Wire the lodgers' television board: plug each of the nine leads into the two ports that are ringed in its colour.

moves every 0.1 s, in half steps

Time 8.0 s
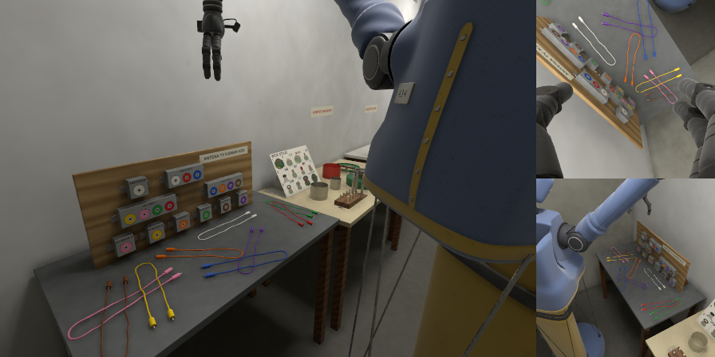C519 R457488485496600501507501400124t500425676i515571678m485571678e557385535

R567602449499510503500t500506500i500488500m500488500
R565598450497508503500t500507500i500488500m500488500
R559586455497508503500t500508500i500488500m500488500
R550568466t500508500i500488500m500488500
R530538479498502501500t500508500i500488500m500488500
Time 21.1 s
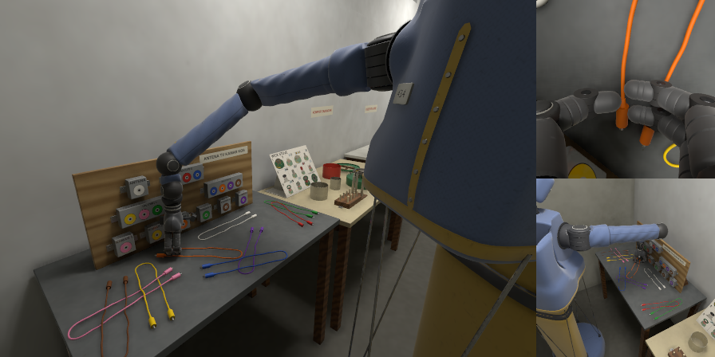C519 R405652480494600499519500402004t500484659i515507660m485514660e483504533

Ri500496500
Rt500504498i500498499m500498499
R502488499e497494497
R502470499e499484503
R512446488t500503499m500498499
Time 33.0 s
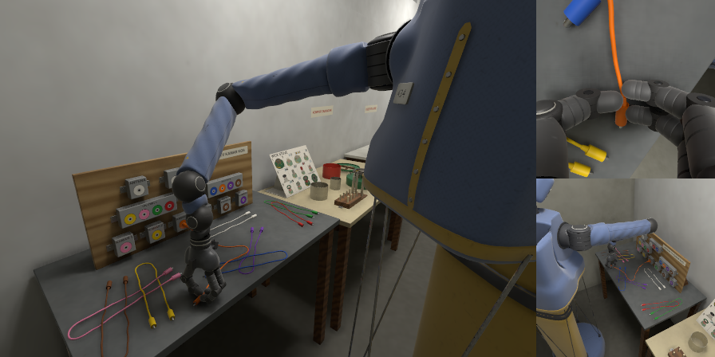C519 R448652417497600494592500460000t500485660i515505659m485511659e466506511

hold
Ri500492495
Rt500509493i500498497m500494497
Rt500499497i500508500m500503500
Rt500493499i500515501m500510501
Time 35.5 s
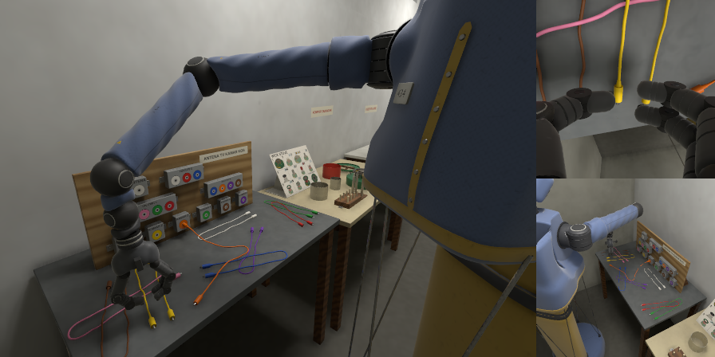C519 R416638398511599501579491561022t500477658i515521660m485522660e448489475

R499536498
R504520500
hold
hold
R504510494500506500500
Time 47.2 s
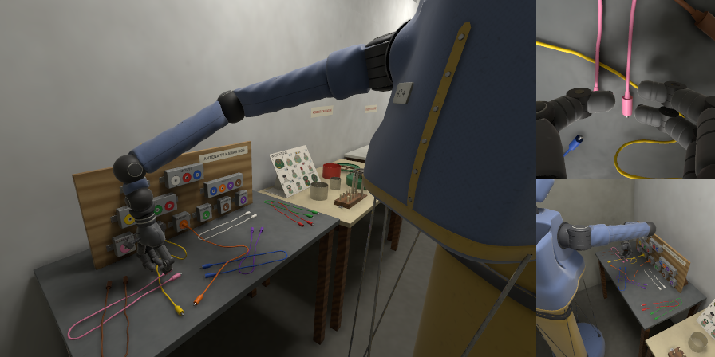C519 R406644440511599500417509555022t500477658i515522660m485522660e467513509

R510504513497496499500
R519514527497494497500
R521520532498494496500
R518522525498496496500
R511522515499498498500
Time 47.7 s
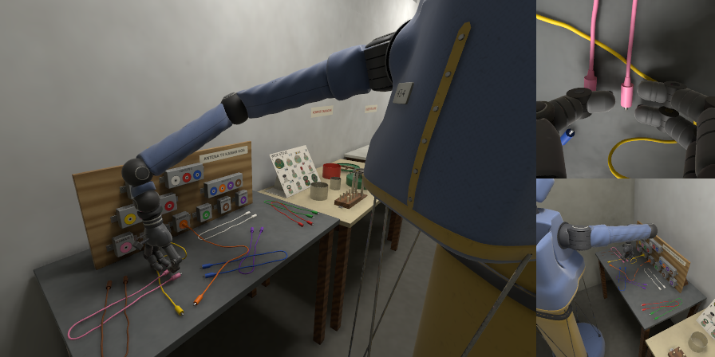C519 R410648446513599499415512552022t500477658i515522660m485522660e470515512

R506518504
R498508490
R493502479
R489498472
R488498475
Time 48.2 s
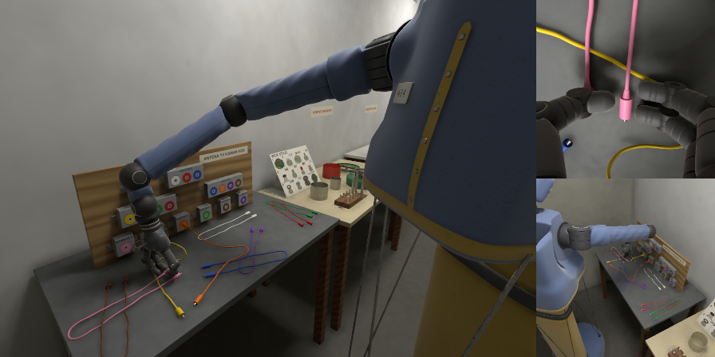C519 R408651443513599499415512552022t500477658i515521659m485522660e468517510

Ri500500501
R501500497
hold
hold
Rt500504500i500497501m500496500
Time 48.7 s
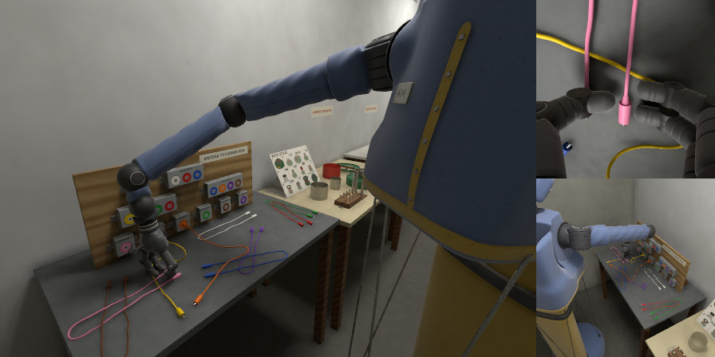C519 R408651442513599499415512552021t500477658i515521659m485522660e468517508

Rt500505500i500496501m500495500
Rm500495500
Rt500503500i500495500m500495500
Rt500503500i500495500m500495500
Rt500503500i500495500m500495500
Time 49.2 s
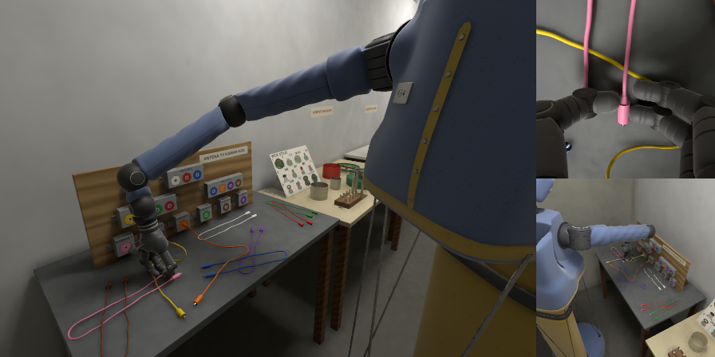C519 R407651442513599499415512552009t500483658i515516660m485514660e468517508

Rt500503500i500495500m500495500
Rt500499500i500495500m500499500
Ri500495500m500501500
Ri500495500
Ri500495500
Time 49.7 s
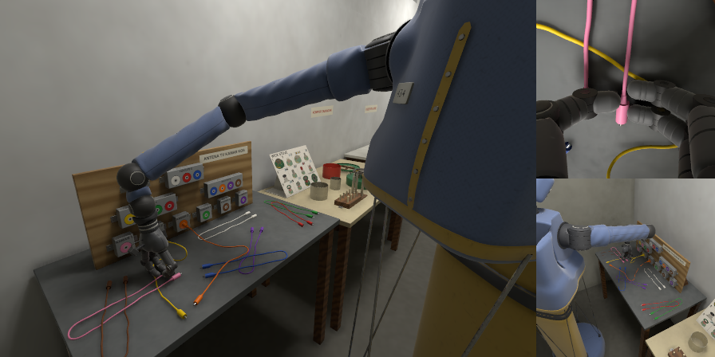C519 R407651442513599499415512552006t500483659i515510660m485513660e468517508

Ri500495500
Ri500495500
Ri500495500
Ri500495500
Rt500509495i500494496m500493496
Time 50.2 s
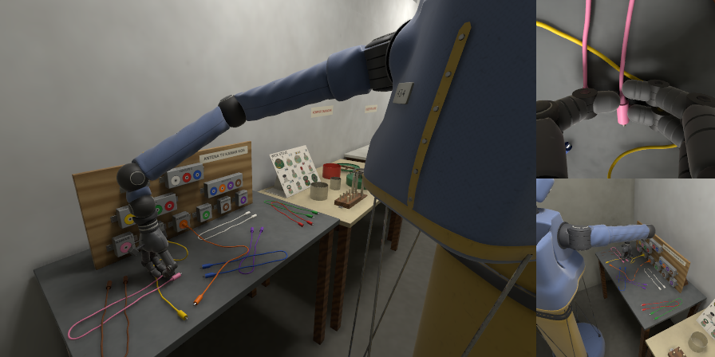C519 R408651442513599499415512552004t500483659i515505660m485513660e468517508

Rt500518490i500489492m500486492
Rt500524484i500484488m500480488
hold
Rt500523484i500485490m500480489
Ri500485490
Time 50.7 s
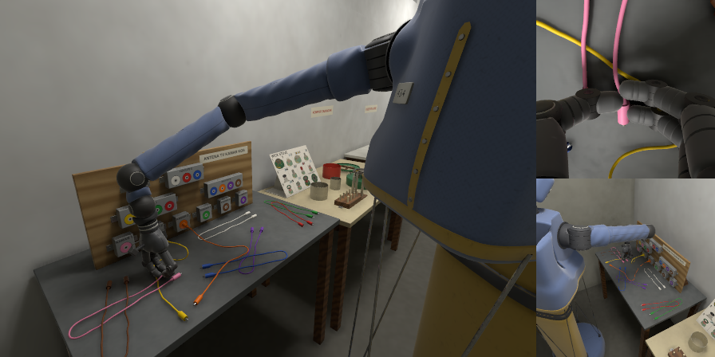C519 R408651442514599499415512552000t500486659i515503658m485513659e468518508

R504496498m500479489
R504482498t500523483i500484490
R502462499500498500500t500522484i500485490e495480503
R499442498501486502500t500519487i500487492m500482491
R497432499501470502500t500517489i500490494m500485493
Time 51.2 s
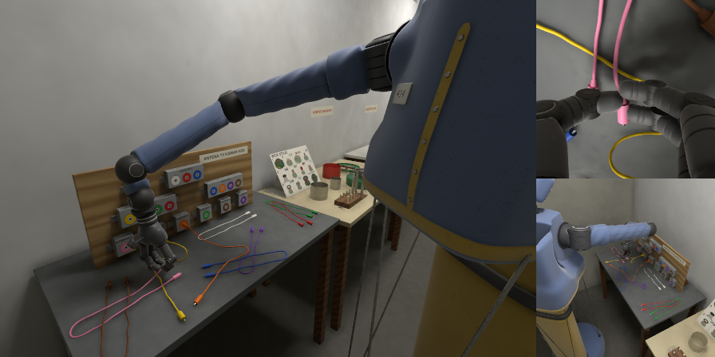C519 R408643442513599500411511545000t500485660i515502659m485512660e467513510

R495436498503454503500t500513492i500492496m500487495
R485444496504440505500t500514491i500492495m500487494
R475456494504434505500e477464475
R466468494503434505500e480468476
R462480493503432507500t500517489i500490493m500485492e484470479
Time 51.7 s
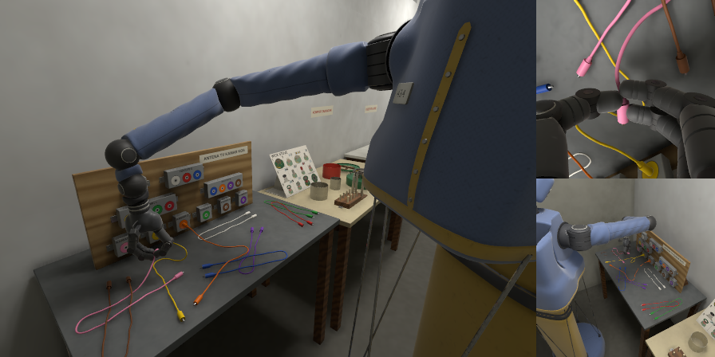C519 R401631442505600508401506490000t500485660i515503660m485512661e463503507

R459486497502432508500t500519487i500488492m500483491
R457492502501434506500t500521485i500486490m500481489
R454498510499434507500t500523483i500484489m500480488
R452508520499438507500t500525482i500483488m500478487e501492502
R452514529499446507500t500525481e501496502
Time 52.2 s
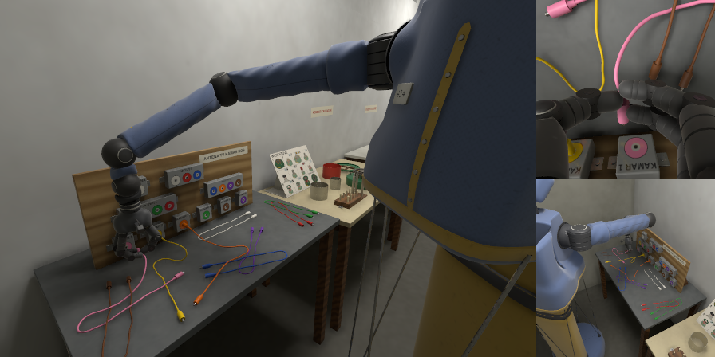C519 R389632444495600508420501439000t500486660i515502660m485512661e462498505

R451520536498468505500e498506496
R452524540
R462522533
R474514521501500502500
R489506510
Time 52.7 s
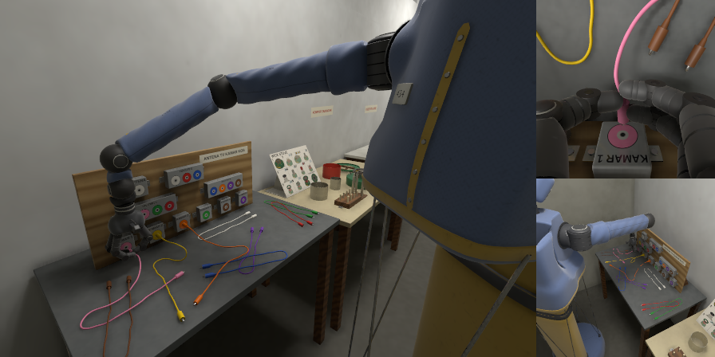C519 R377638453493600507430500429000t500486660i515502660m485512661e461500503

Rt500522484i500485490m500480489
Rt500519487i500488492m500482491
Rt500516490i500490494m500485493
Rt500513491i500492495m500487494
R502498499t500514491
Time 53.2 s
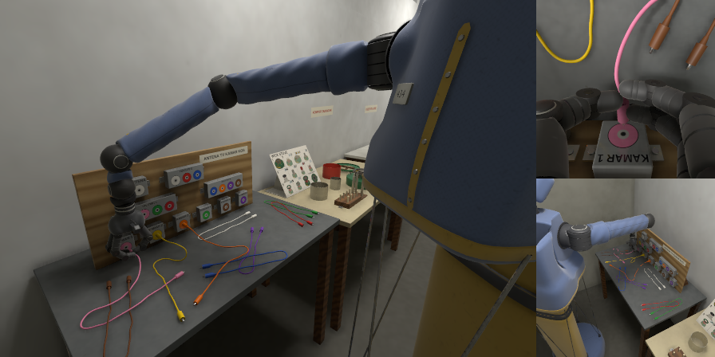C519 R377638453492599507430499429000t500485661i515502660m485512661e461500503

R499496503
R494494507
R493494508501500502500
R494496505
R494496505
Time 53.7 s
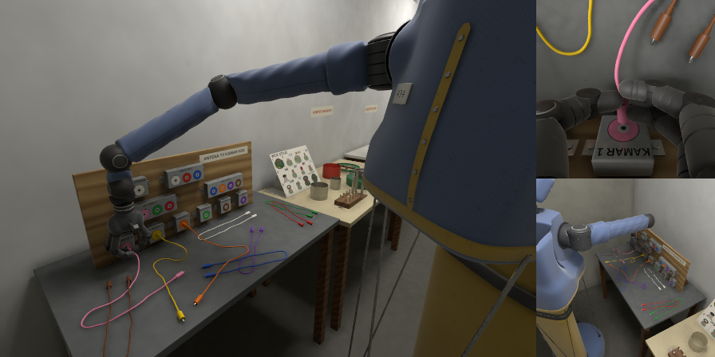C519 R375638455492599507430499429000t500485661i515502660m485512661e461500503

R494496505
R493496508
R493496508
R490496511t500516489i500490493m500486492
R486498513t500518487i500488491m500484491
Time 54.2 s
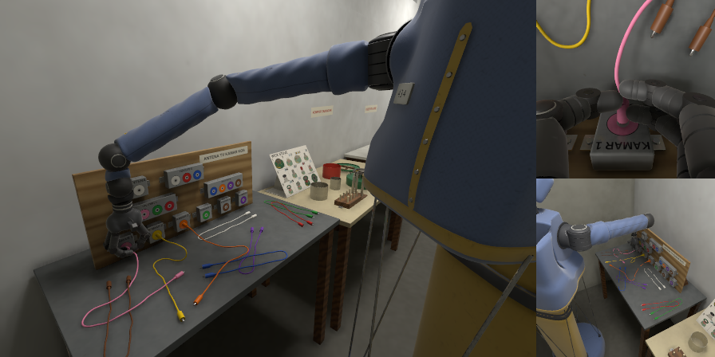C519 R373638457492599507430499429000t500485661i515502660m485512661e460500503

R486498513t500521486i500487491m500482490
R487496515t500523484i500485489m500481489
R492498510t500524482i500483488m500479488
Rt500525481i500483487m500478487
R494498507
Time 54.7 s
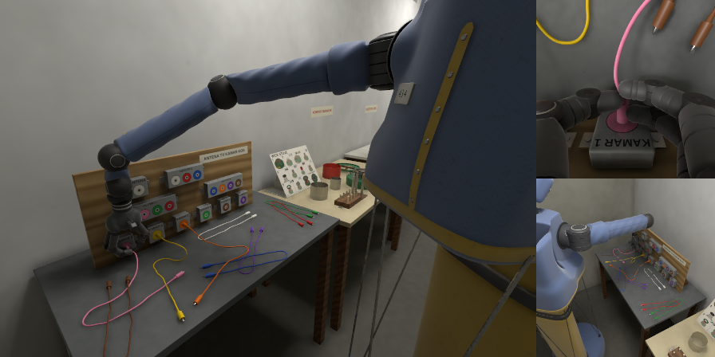C519 R372638457492599507430499429000t500485660i515502660m485512661e460501502

R499498503
hold
hold
Rt500523482i500485488m500480488
Rt500513490i500498494m500490493
Rt500498498i500513499m500504498
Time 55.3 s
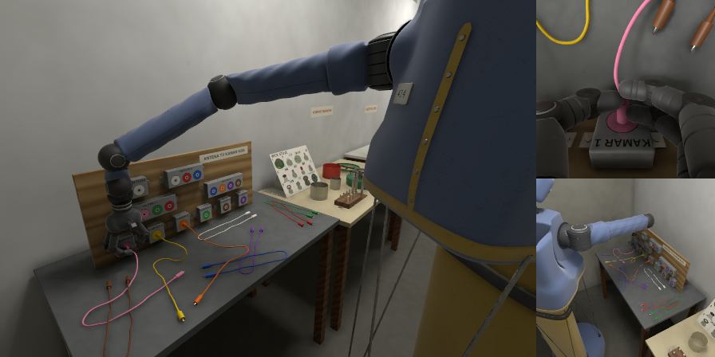C519 R372638457492599507430499429000t500485660i515502660m485512661e460500502

Rt500491500i500519500m500510499
R499496503t500490500i500518501m500510500
Rt500491500i500511501m500508501
Rt500497499i500503501m500503501
Rt500501499
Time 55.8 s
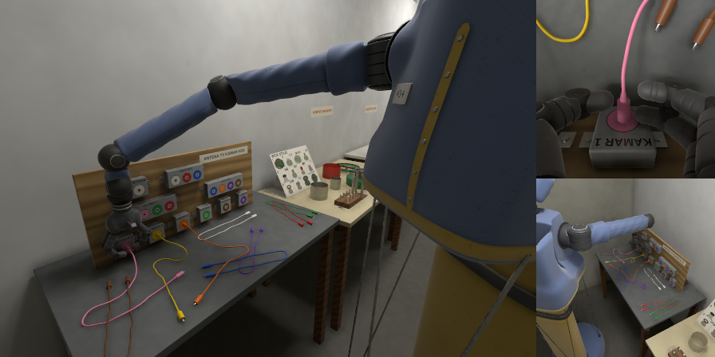C519 R372638458492599507430499429024t500475659i515522660m485522660e460500503

R508486494m500499500
R517468485m500499500
R536458468e502480510
R563462445500504500500e502482508
R580472434500516500500e504494509
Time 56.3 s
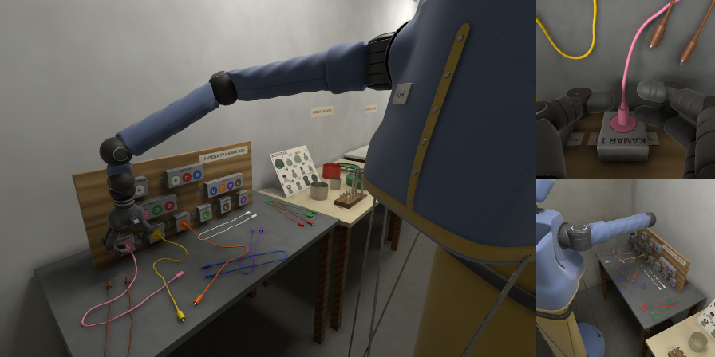C519 R379631451491599507429499429022t500477658i515521660m485521660e462496506

R585484441499536498500e505512506
R585494454498554496500e503522503
R580496468497566495500e508524507
R578498473496570495500e510524511
R578498477497570497500e510522513
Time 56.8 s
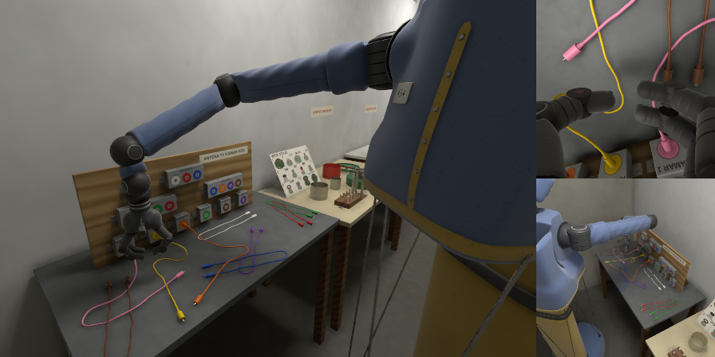C519 R401629440496600508404499472022t500477658i515521660m485521660e464499510

R576504478497568497500
R575512476497566497500
R563528480497560497500
R542546487497546499500
R522556494499530498500e504534494
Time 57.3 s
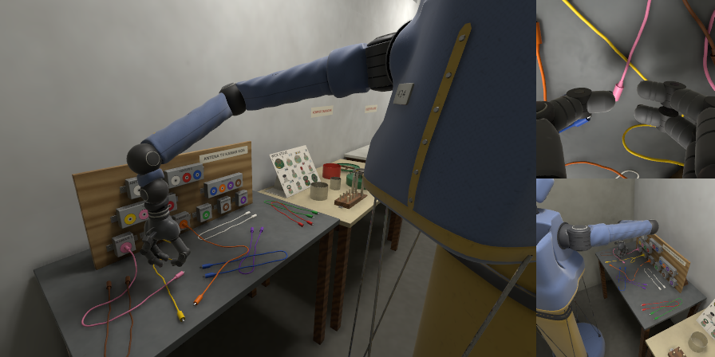C519 R417634435501600506403500524022t500477658i515521660m485521660e468508513

R510550498500514500500
R501532497
R504514498
hold
hold
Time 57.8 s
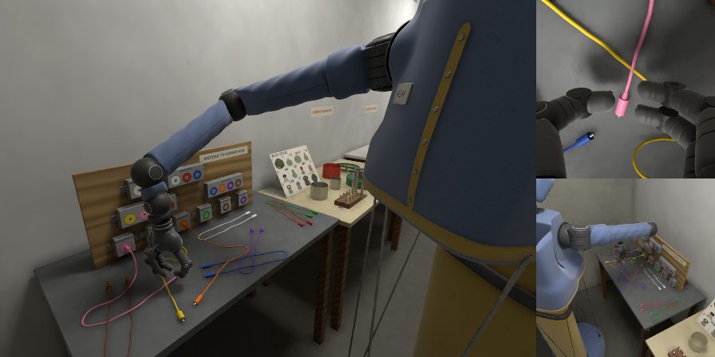C519 R418644435502600506406500533022t500477658i515521660m485521660e468512512

hold
R502508504500502500500
R504522509500504500500
R505528511500504500500
R504524509
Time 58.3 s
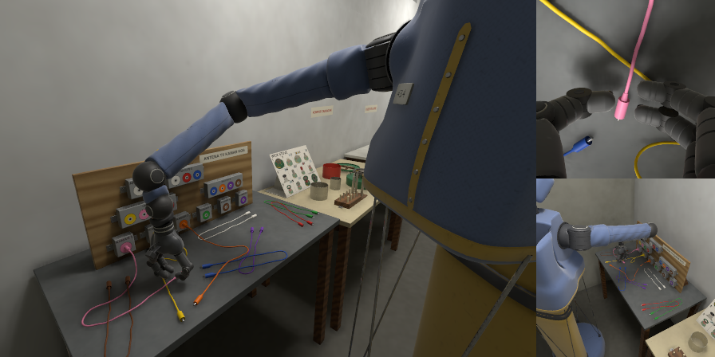C519 R419647436502600506406500535022t500477658i515521660m485521660e469514512

R504520505
R505514502
hold
hold
R502500499
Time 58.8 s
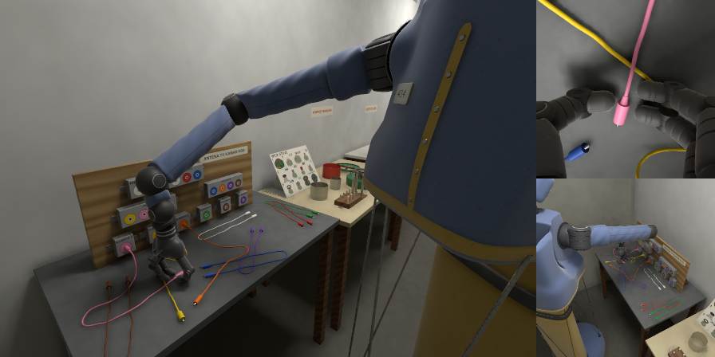C519 R419652437502600505406500535021t500477658i515521660m485521660e470516513

hold
Rt500504500i500497501m500496500
Ri500496501m500495500
Rt500504500m500495500
Rt500504500i500495500m500495500
Ri500495500m500495500
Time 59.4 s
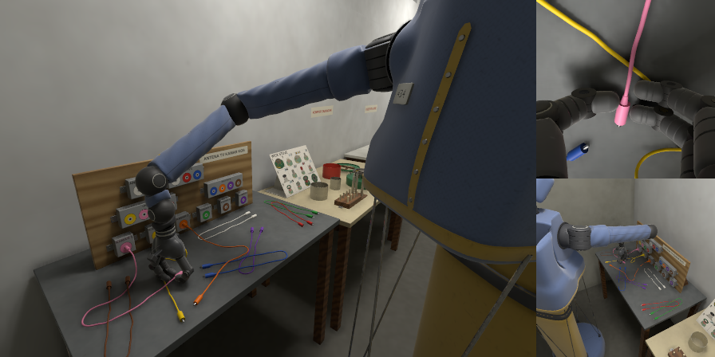C519 R419652437502600505407500535012t500482658i515518660m485516660e470516513

Rt500503500i500495500m500495500
Rt500501500i500495500m500498500
Rt500499500i500495500m500500499
Ri500495500
Ri500495500
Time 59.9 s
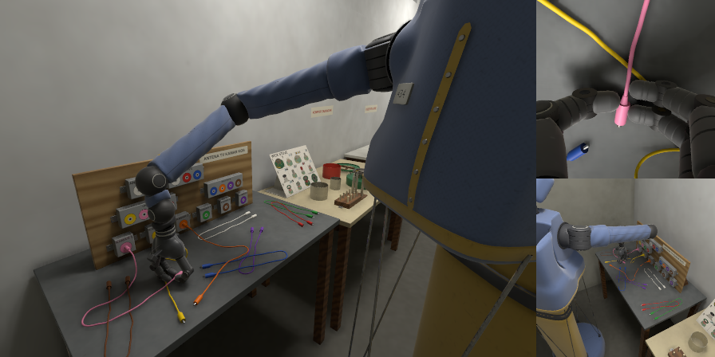C519 R419652437502600505406500535008t500482659i515512660m485514660e470516513

Rt500499500i500495500
Rt500501500i500499500
R504498500t500504498i500498498m500498499
R504484500t500505498i500498498m500497499
R504464498i500498499
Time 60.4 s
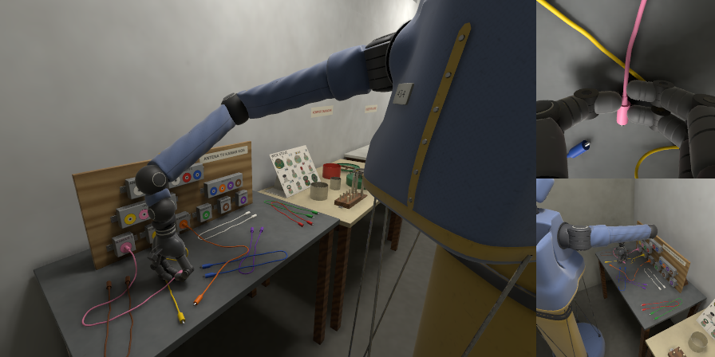C519 R419650438502600506406500535004t500484658i515510659m485513659e470516513

R501438497500490500500e498468510
R500422500502480499500t500503499i500498500e493450510
R498414505502466499500t500504498m500497499
R494416507504456498500i500497499m500496499
R489422514504448498500t500505497i500497498
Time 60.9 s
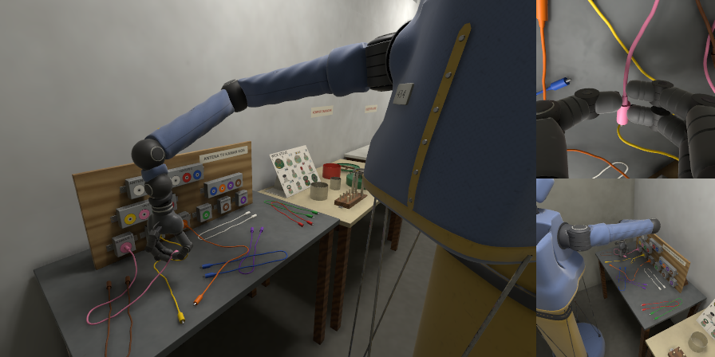C519 R418629439500600507400499507003t500485658i515509659m485512660e470504517

R482428519504446498500i500496498m500495498
R478434528504444498500t500506497
R477440531502444499500i500496498m500494497e508458518
R477444535503444501500t500507496i500496498e513458523
R473446541503444501500t500508496i500495498m500493497e512456521
